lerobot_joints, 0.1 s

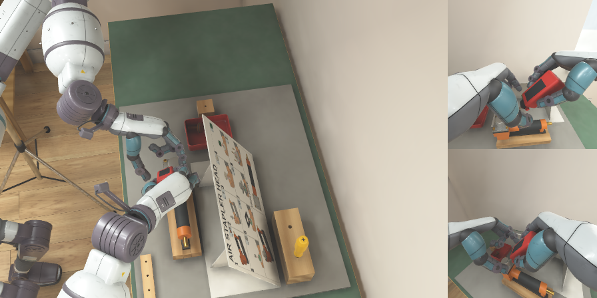R joints 126 47 -62 115 91 -56 58, 680 22 330, -13 63 -76, 90 40 17, 35, tips 22 29 153, 29 84 155, 6 85 154. L joints -8 129 71 134 65 -67 124, 663 64 309, 35 -46 -81, -91 -39 -17, 48, tips 22 -11 153, 21 -104 155, 9 -54 93. Torso joints 273. Base. Camera 816 -545 1465, -1 50 -87, 100 4 2
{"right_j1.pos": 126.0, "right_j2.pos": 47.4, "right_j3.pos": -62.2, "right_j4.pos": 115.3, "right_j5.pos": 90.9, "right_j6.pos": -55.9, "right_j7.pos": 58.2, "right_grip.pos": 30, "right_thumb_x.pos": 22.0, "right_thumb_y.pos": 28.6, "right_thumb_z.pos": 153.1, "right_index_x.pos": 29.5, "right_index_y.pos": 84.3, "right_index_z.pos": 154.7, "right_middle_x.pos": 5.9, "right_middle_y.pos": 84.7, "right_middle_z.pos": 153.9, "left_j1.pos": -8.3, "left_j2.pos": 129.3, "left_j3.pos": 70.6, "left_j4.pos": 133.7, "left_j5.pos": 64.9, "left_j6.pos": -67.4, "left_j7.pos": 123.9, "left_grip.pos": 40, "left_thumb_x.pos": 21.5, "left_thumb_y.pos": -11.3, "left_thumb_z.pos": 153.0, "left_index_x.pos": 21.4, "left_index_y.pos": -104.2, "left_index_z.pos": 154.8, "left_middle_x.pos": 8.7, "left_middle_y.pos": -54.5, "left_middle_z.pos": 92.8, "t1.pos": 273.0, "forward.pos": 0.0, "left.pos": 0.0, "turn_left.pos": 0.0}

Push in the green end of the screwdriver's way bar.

{"right_j1.pos": 126.1, "right_j2.pos": 47.4, "right_j3.pos": -62.2, "right_j4.pos": 115.3, "right_j5.pos": 91.0, "right_j6.pos": -56.0, "right_j7.pos": 58.2, "right_grip.pos": 17, "right_thumb_x.pos": 26.4, "right_thumb_y.pos": 66.6, "right_thumb_z.pos": 140.1, "right_index_x.pos": 29.1, "right_index_y.pos": 59.2, "right_index_z.pos": 146.7, "right_middle_x.pos": 6.0, "right_middle_y.pos": 72.4, "right_middle_z.pos": 149.6, "left_j1.pos": -9.4, "left_j2.pos": 130.2, "left_j3.pos": 69.9, "left_j4.pos": 134.1, "left_j5.pos": 63.0, "left_j6.pos": -67.3, "left_j7.pos": 125.9, "left_grip.pos": 40, "left_thumb_x.pos": 21.5, "left_thumb_y.pos": -10.7, "left_thumb_z.pos": 153.0, "left_index_x.pos": 21.6, "left_index_y.pos": -103.7, "left_index_z.pos": 154.7, "left_middle_x.pos": 8.8, "left_middle_y.pos": -54.5, "left_middle_z.pos": 92.3, "t1.pos": 273.0, "forward.pos": 0.1, "left.pos": 0.0, "turn_left.pos": 0.0}
